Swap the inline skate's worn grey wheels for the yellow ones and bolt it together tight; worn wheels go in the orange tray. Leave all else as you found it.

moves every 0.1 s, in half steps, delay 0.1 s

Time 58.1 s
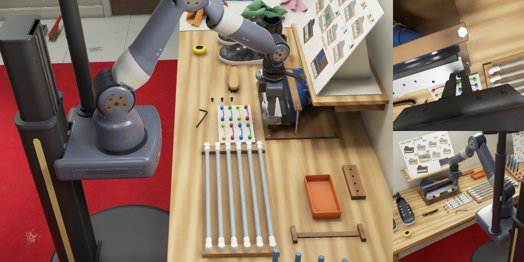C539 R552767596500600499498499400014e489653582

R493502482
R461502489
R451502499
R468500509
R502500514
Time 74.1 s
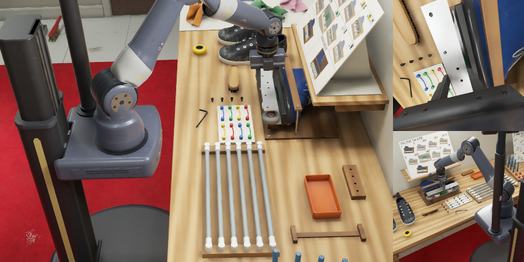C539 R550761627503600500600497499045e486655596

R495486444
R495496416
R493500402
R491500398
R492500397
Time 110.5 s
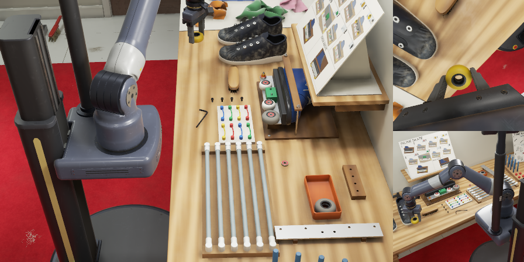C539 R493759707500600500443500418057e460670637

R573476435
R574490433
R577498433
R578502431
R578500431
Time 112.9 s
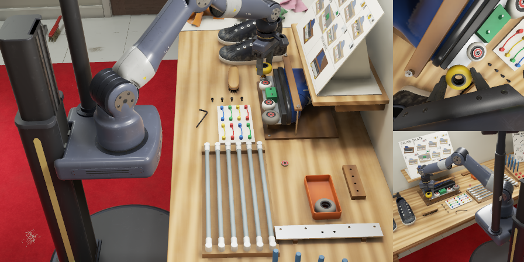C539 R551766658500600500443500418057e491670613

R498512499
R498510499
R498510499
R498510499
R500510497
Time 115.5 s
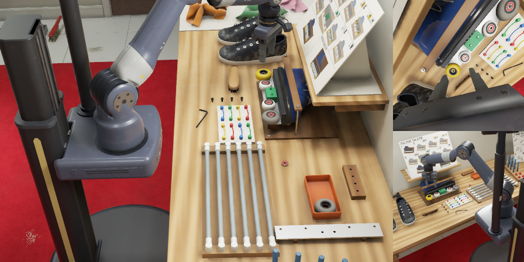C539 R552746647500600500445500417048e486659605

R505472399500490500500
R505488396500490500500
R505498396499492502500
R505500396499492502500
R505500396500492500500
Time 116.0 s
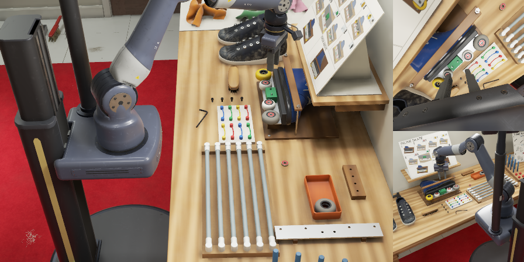C539 R553741620500600500452500412034e482650591

R503500395500492500500
R504502394500490500500
R506502395500490500500
R506504395498492499500
R505510396498492499500
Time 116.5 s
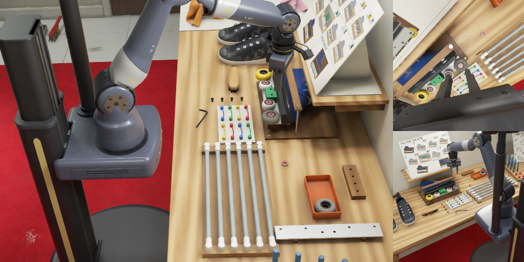C539 R555741591500600501460500408034e481646578

R504518398500490500500
R504536404500488500500
R504550411500488500500
R503566425
R503582440498498499500
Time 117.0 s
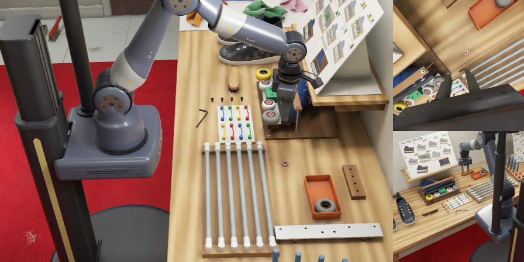C539 R557750565500600501469501405034e484648568

R501594456
R500596473
R498586486
R498572493
R500548497
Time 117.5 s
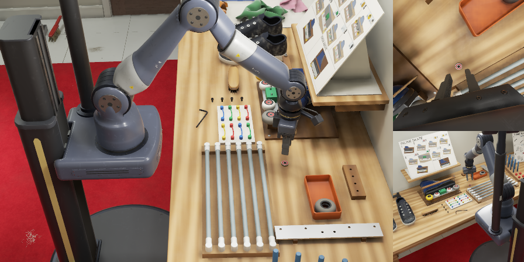C539 R557774556500600500470500405034e495657562

R498528499
R498512499
hold
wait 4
R499502502
hold
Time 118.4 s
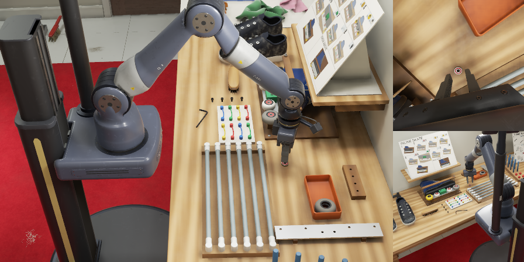C539 R557779556500600500470500405034e498661562

hold
R497500500
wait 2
R498518499
R498534499
R498536499
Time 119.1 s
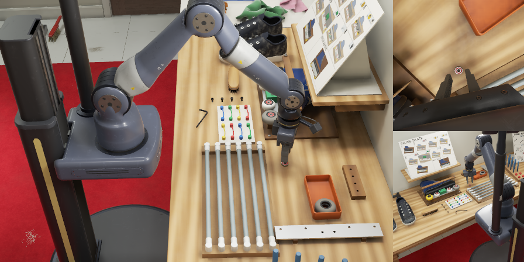C539 R557780556500600500470500405034e499661562

R498528499
R498516499
hold
hold
R500500500500500500476
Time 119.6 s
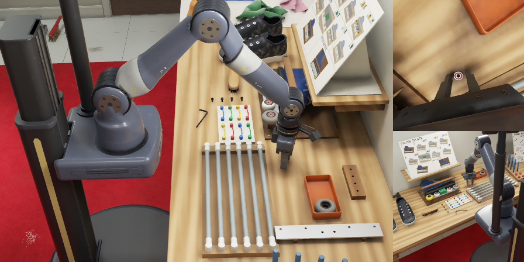C539 R557786556500600500470500405034e502665562

hold
hold
hold
hold
hold
R497486500
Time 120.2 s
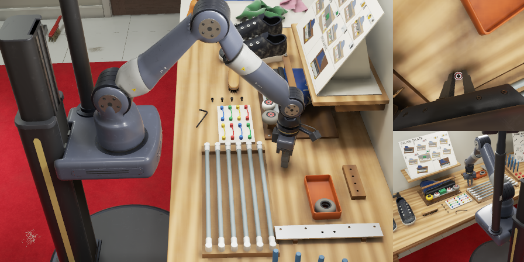C539 R557786556500600500470500405020e502665562

R497466500
R498444499
R498424499
R495408496
R488406489
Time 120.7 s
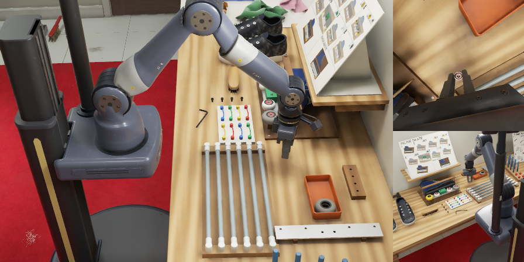C539 R557774556500600500470500405020e496658562

R465430467
R443460455
R447484498500504500500
R465496551499508502500
R484500585499508502500
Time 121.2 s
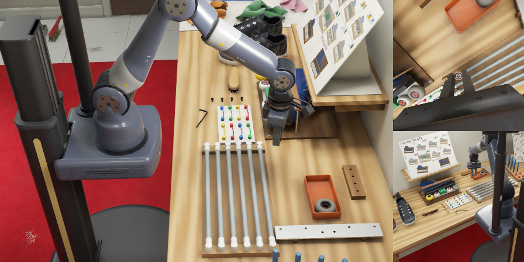C539 R548758551501600500468501405020e482647561

R498502600500508500500
R505502604500508500500
R505502604502508501500
R504502602503508500500
R504502605501508498500
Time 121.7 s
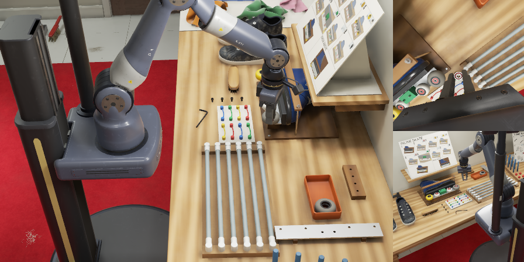C539 R547758578500600499461499408020e482647573

R505500604500508500500
R504500602502508501500
R504502602503508500500
R504502602501506498500
R505500604500506500500
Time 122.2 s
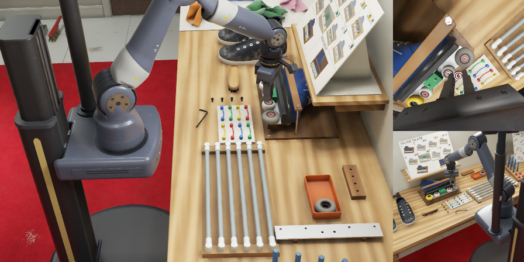C539 R548758607500600500454500411020e484650586

R505502604500508500500
R505502601501508498500
R504500602501508498500
R504500602502508501500
R505502601502508501500
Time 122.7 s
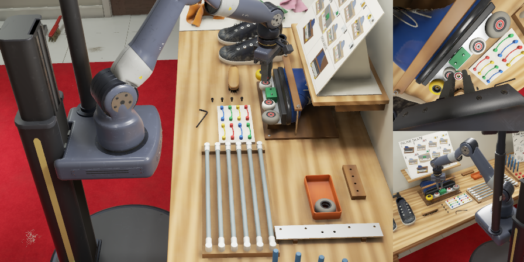C539 R550758635500600499448500415020e487657600

R504508592501508498500
R502514574501506498500
R501524546
R499528514
R499518502
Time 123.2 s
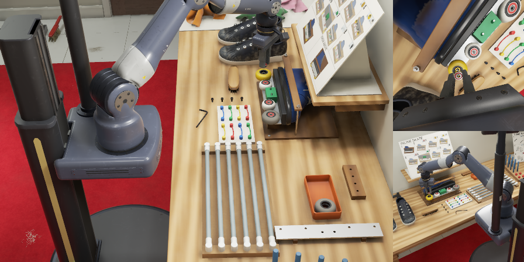C539 R551761658500600499443500418020e490667612

R498506499
hold
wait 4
R498500496
hold
hold
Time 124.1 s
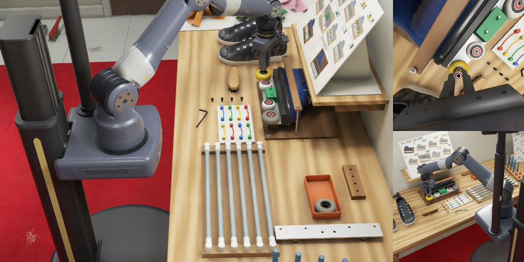C539 R551764658500600500443500418020e490668612

hold
R498510499
R496520499
R496518499
hold
R500502497
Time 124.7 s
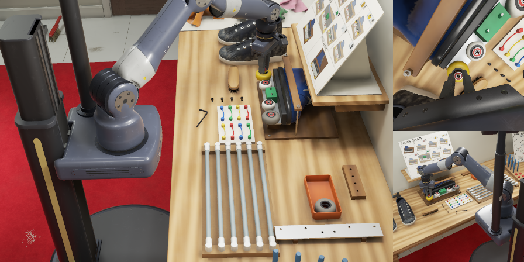C539 R551766658500600500443500418020e491669613

R500506497
R498508499
R498508499
hold
hold
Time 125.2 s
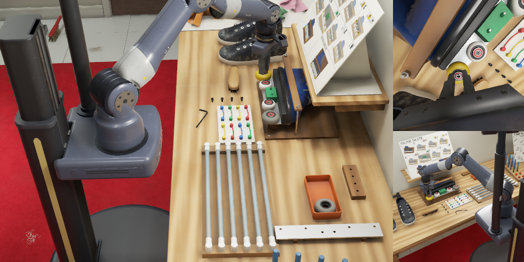C539 R551768658500600500443500418020e491670613

hold
hold
hold
R498500499500500500510
hold
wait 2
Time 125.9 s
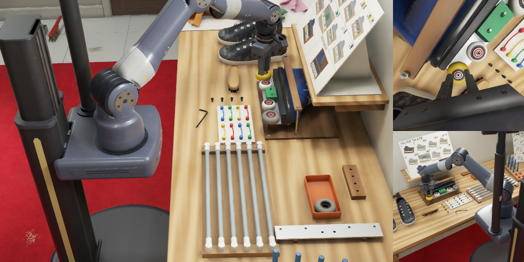C539 R551768658500600500443500418030e491670613

R498498499
R498490499
R498488499500500500482
hold
hold
hold
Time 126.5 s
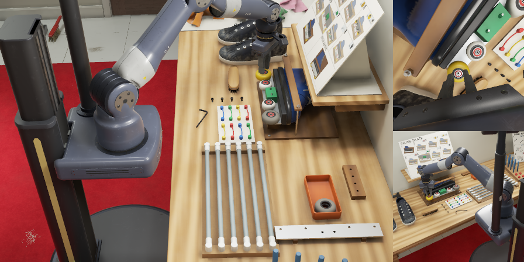C539 R551766658500600500443500418021e491669613

hold
hold
R500502497
R500506497
R498510499
R497512498
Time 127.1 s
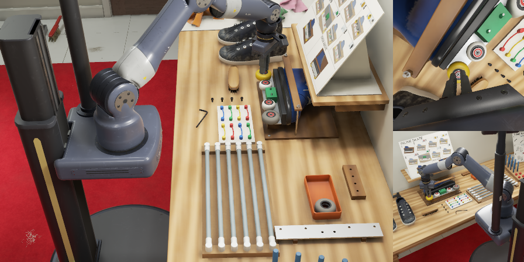C539 R551767658500600500443500418012e491670613

R497510498
hold
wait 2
R498498499
R498490499
R500476497
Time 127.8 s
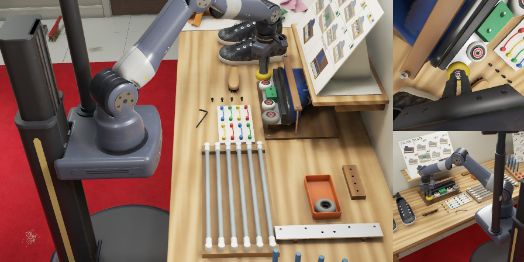C539 R551768658500600500443500418012e491670613

R498466489500496500540
R499470462500482500540
R497480433500464500540
R498490412500452500540
R497498403500446500538
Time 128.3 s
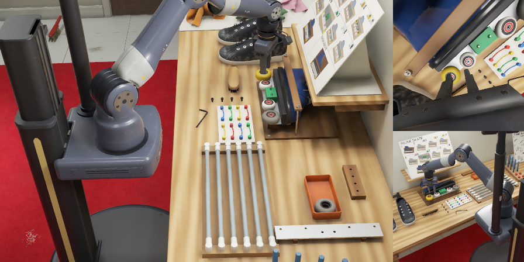C539 R551761648500600500459500409035e489664608

R498500399502446501500
R498500399502446501500
R498500399500444500500
R496500398498444499500
R497500400500446500500
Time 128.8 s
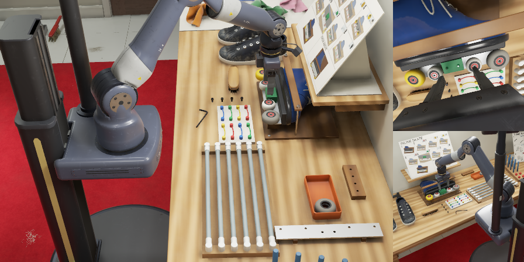C539 R551761621500600500510500401068e487655594

R497502400500446500500
R498504409500448500500
R498506422500454500500
R497514448500472500500
R499522474498488499500
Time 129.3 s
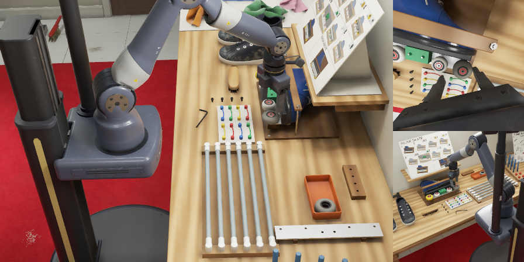C539 R550762597500600501553501415068e486651582

R499518492
hold
hold
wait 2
R498512499
R498524499
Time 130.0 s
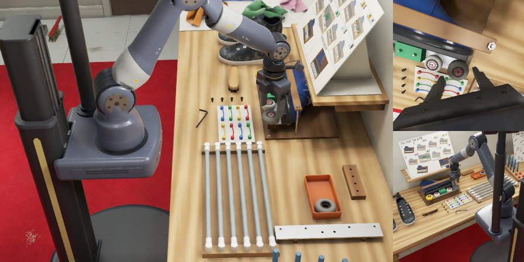C539 R550764595500600500556500417068e487652581

R498530499
R497530500
R500526500
R498522499
R498512499
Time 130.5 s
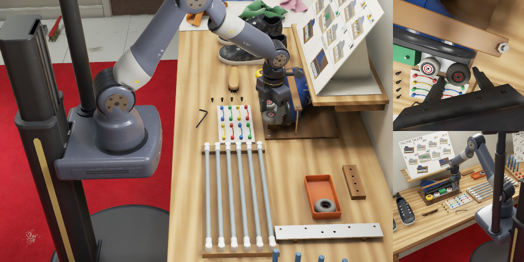C539 R550771595500600500556500417068e491655582

hold
hold
R498500499500500500497
hold
R498502499500500500497
R498502499500500500497
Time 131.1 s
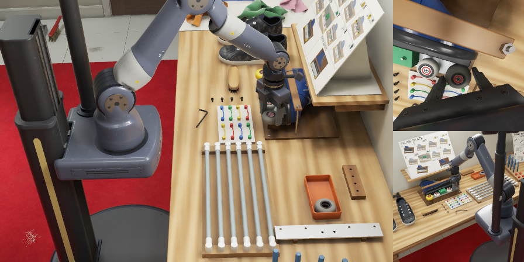C539 R550773595500600500556500417065e492655582

R498500499500500500497
R498500499500500500497
R498502499500500500497
R498502499500500500497
R498500499500500500497
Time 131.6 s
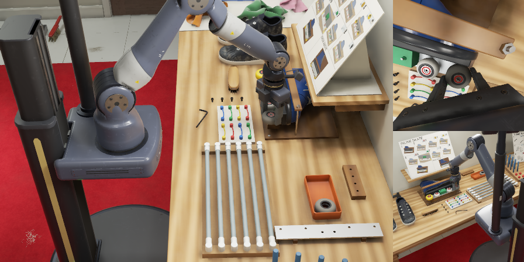C539 R550773595500600499556500417057e492655582

hold
hold
R498502499501500498497
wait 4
R498502499
hold
hold
R498492499
R498482499
